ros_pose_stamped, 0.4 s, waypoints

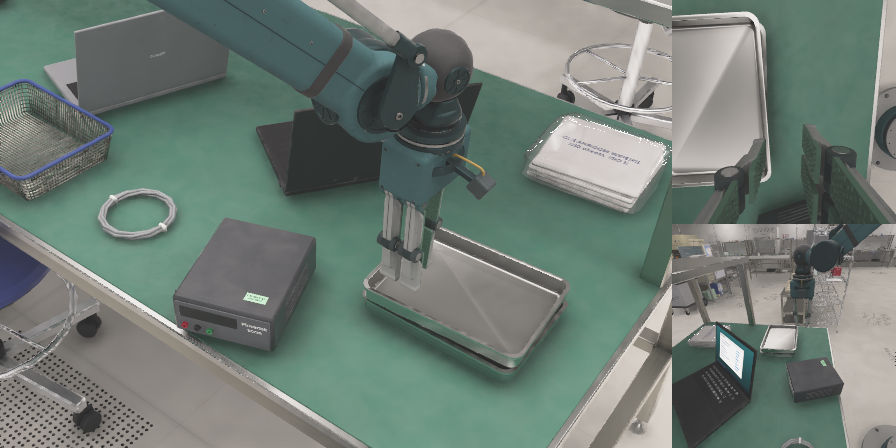R 346 -728 180, 0 2 -100, -69 73 1, 38. Camera -558 -482 1004, 76 -12 -63, -13 -99 2
pose: {position: {x: 0.3460, y: -0.7285, z: 0.1799}, orientation: {x: -0.370, y: 0.929, z: 0.009, w: 0.004}}
gripper: {position: 0.0378}

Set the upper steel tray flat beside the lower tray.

pose: {position: {x: 0.3401, y: -0.7642, z: 0.1728}, orientation: {x: -0.403, y: 0.915, z: 0.001, w: 0.000}}
